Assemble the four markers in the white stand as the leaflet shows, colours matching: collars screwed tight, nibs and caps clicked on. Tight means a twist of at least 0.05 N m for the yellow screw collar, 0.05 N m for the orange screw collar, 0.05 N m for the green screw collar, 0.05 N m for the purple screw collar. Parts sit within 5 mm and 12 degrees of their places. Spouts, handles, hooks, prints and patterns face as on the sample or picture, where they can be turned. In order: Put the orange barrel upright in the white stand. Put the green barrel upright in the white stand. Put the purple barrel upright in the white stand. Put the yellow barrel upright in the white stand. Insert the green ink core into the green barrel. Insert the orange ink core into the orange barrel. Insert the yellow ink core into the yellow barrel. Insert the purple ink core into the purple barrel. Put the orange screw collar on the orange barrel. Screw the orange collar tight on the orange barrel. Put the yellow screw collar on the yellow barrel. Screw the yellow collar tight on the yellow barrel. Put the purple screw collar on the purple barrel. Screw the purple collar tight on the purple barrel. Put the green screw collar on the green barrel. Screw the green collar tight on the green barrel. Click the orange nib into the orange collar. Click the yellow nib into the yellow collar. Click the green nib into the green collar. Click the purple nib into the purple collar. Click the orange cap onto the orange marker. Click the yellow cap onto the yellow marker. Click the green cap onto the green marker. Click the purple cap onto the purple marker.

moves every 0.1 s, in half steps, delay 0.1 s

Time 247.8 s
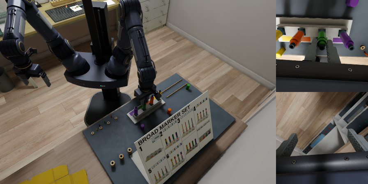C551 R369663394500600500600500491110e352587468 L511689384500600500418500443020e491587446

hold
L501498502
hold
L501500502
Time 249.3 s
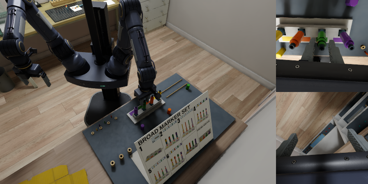C551 R369663394500600500600500491110e352587468 L511689384500600500421500439029e490587445

L501500502500410500500e469498488
L499500502500390500500
L499500502500382500500e448502478
L501498502499382498500
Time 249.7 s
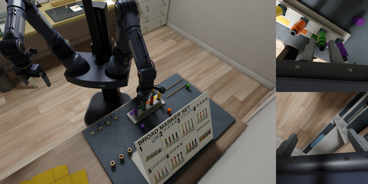C551 R369663394500600500600500491110e352587468 L511690384500600500476500403029e482587442

L501498502499382498500e437508470
L499498502500382500500
L499500502500380500500e433518463
L501500502500384500500
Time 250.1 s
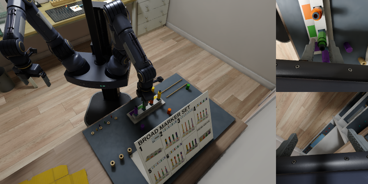C551 R369663394500600500600500491110e352587468 L511689384500600500550500413029e473588438

L501498502500382500500e431528458
L501498502500384500500
L501500502500384500500e439538455
L501500502500384500500
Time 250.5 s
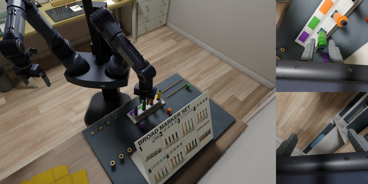C551 R369663394500600500600500491110e352587468 L511689384500600500599500490029e456596428

L501500502500380500500e445546456
L501498502500382500500
L501500504500382500500e456550457
L501500502500384500500
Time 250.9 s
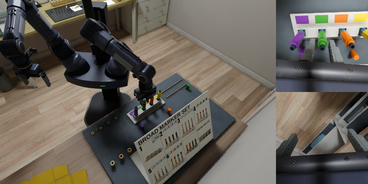C551 R369663394500600500600500491110e352587468 L511689384500600500573500569029e445605419

L501500502500382500500e465554460
L501498502498382501500
L501500502498382501500e473556464
L501500502500384500500
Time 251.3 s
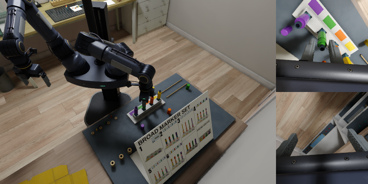C551 R369663394500600500600500491110e352587468 L511689384500600500496500600029e439616411

L501500502500382500500e482556466
L501498502500384500500
L501500504500382500500e490552472
L501500502500382500500
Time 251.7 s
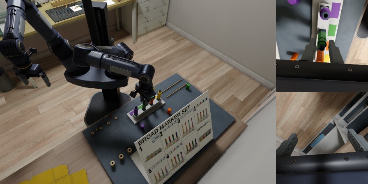C551 R369663394500600500600500491110e352587468 L511689384500600500422500562029e435627405

L501500502500384500500e495548474
L501498502498382501500
L501500502498382501500e499524488
L501500502500388500500
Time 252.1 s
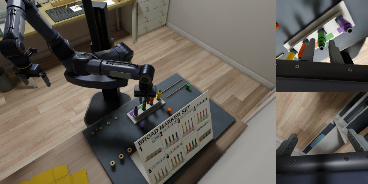C551 R369663393500600500600500491110e352587468 L511689384500600500401500483029e435635401

L501498502500402500500
L501498502500430500497
L501498502500462500500
L501500502
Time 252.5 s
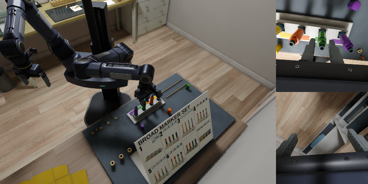C551 R369663394500600500600500491110e352587468 L511689384500600500430500428029e435639399

hold
hold
hold
L501498502500500500497
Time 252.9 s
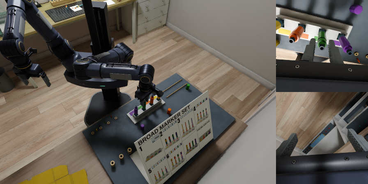C551 R369663394500600500600500491110e352587468 L511689384500600500431500427026e435639399

hold
L501500502500500500497
L501500502
L501500502500500500497
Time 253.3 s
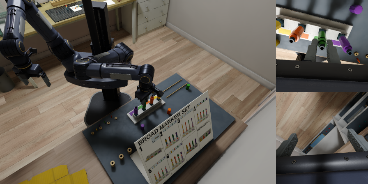C551 R369663394500600500600500491110e352587468 L511689384500600500431500427020e435639399

hold
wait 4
L501498502500528500500
L501496502500556500500
L501496502500582500500e500468515
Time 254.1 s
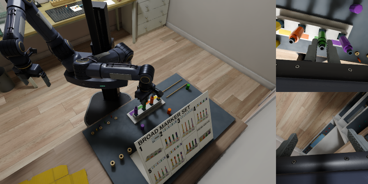C551 R369663394500600500600500491110e352587468 L511689384500600500422500437019e435636401

L501498502500600500500
L501500502498612501500e504460520
L501500502498610501500
L501498502500612500500
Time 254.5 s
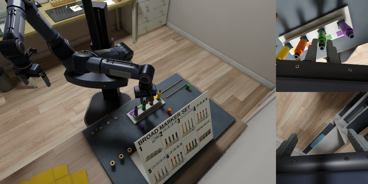C551 R369663394500600500600500491110e352587468 L511689384500600500400500503019e435628405

L501498502500612500500e512454526
L501498502500610500500
L501498502500610500500
L501498502500608500500e519452528
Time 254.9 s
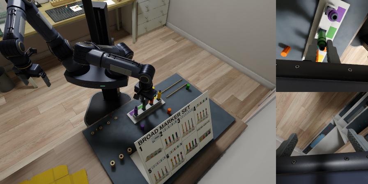C551 R369663394500600500600500491110e352587468 L511689384500600500426500568019e437620409

L499498502500610500500
L499498502500610500500e525454530
L501498502500612500500
L501498502500612500500
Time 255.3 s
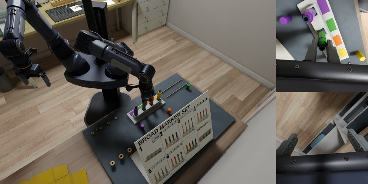C551 R369663394500600500600500491110e352587468 L511690384500600500507500600019e444607417

L501498502500610500500e537456535
L501498502500612500500
L501498502500610500500
L499498502500608500500e549462538
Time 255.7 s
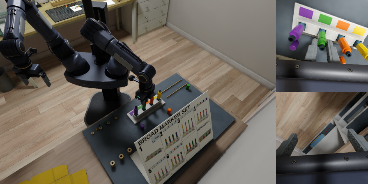C551 R369663394500600500600500491110e352587468 L511690384500600500577500564019e453598425

L499498502500610500500
L501498504500608500500e554470534
L501498504500612500500
L501498502500610500500
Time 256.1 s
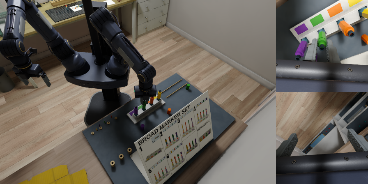C551 R369663394500600500600500491110e352587468 L511690384500600500599500490019e465591433

L501498502500610500500e560482533
L501498502500610500500
L499498502500606500500
L501498502500486500500e490502495
